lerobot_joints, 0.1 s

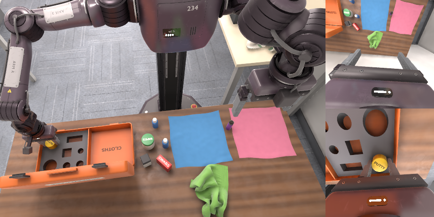R joints 88 87 -114 80 -64 4 84, 359 -589 49, 0 0 -100, 0 -100 0, 43. L joints 148 -2 -146 63 -84 74 126, 537 116 492, 0 0 -100, 0 100 0, 110. Torso joints 764. Base. Camera 770 -135 939, -50 5 -86, 12 99 -2
{"right_j1.pos": 88.1, "right_j2.pos": 87.2, "right_j3.pos": -113.8, "right_j4.pos": 80.1, "right_j5.pos": -64.3, "right_j6.pos": 4.0, "right_j7.pos": 83.8, "right_grip.pos": 39, "left_j1.pos": 148.3, "left_j2.pos": -1.9, "left_j3.pos": -146.0, "left_j4.pos": 63.4, "left_j5.pos": -84.5, "left_j6.pos": 74.2, "left_j7.pos": 126.3, "left_grip.pos": 100, "t1.pos": 764.1, "forward.pos": 0.0, "left.pos": 0.0, "turn_left.pos": 0.0}

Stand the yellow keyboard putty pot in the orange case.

{"right_j1.pos": 88.0, "right_j2.pos": 87.3, "right_j3.pos": -113.8, "right_j4.pos": 80.0, "right_j5.pos": -64.2, "right_j6.pos": 4.1, "right_j7.pos": 83.7, "right_grip.pos": 53, "left_j1.pos": 148.3, "left_j2.pos": -1.9, "left_j3.pos": -146.0, "left_j4.pos": 63.4, "left_j5.pos": -84.5, "left_j6.pos": 74.1, "left_j7.pos": 126.3, "left_grip.pos": 100, "t1.pos": 764.1, "forward.pos": 0.0, "left.pos": 0.0, "turn_left.pos": 0.0}
